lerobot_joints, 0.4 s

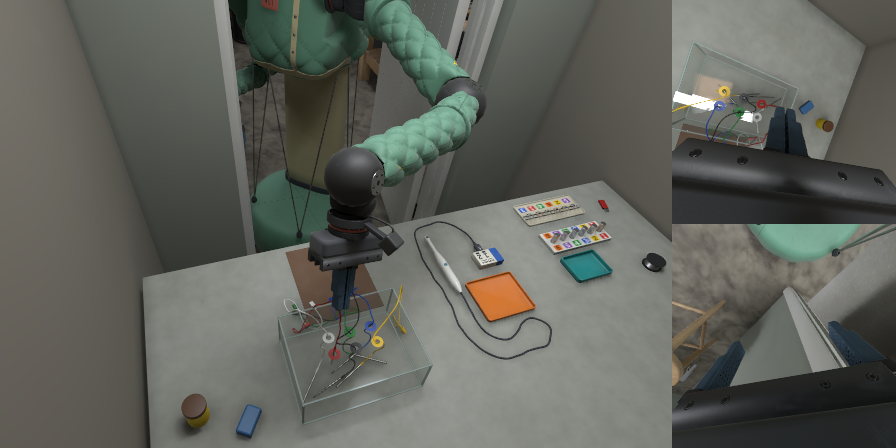R joints -34 4 -11 143 1 -100 1, 307 -158 673, 13 10 -99, -18 98 8, 110. L joints 78 48 -62 67 60 -81 -113, 1024 571 1079, 42 14 -89, 74 -62 25, 2. Torso joints 672. Camera 1409 685 1678, -65 -23 -72, -39 92 6
{"right_j1.pos": -33.9, "right_j2.pos": 3.6, "right_j3.pos": -11.1, "right_j4.pos": 142.9, "right_j5.pos": 1.3, "right_j6.pos": -100.2, "right_j7.pos": 1.0, "right_grip.pos": 100, "left_j1.pos": 78.2, "left_j2.pos": 48.4, "left_j3.pos": -62.2, "left_j4.pos": 66.7, "left_j5.pos": 60.2, "left_j6.pos": -81.4, "left_j7.pos": -113.3, "left_grip.pos": 1, "t1.pos": 672.2}

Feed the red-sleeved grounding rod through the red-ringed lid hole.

{"right_j1.pos": -33.9, "right_j2.pos": 3.6, "right_j3.pos": -11.1, "right_j4.pos": 142.9, "right_j5.pos": 1.2, "right_j6.pos": -100.2, "right_j7.pos": 1.0, "right_grip.pos": 100, "left_j1.pos": 78.3, "left_j2.pos": 48.5, "left_j3.pos": -61.9, "left_j4.pos": 66.8, "left_j5.pos": 60.5, "left_j6.pos": -81.5, "left_j7.pos": -113.5, "left_grip.pos": 4, "t1.pos": 672.2}
